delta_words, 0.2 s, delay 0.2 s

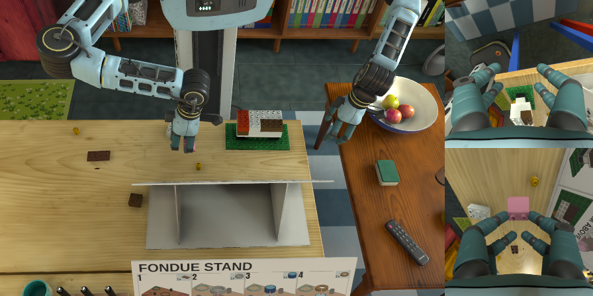R -84 912 633, -21 98 -2, 6 0 -100, 27, tips 19 -22 130, 19 21 131, -19 11 128, -19 -11 128. L 351 920 696, -20 98 4, -20 0 -98, 55, tips 18 35 131, 19 -36 131, -19 -36 131, -19 35 131. Base. Camera 1001, 3 83 56, 100 -4 0

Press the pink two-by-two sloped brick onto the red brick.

R right 55 up 29 away 26 tipaway 1 ccw 59 close 15t500506498i500490497m500500500r500500500 L right 0 open 1t500500500i500500500r500500500
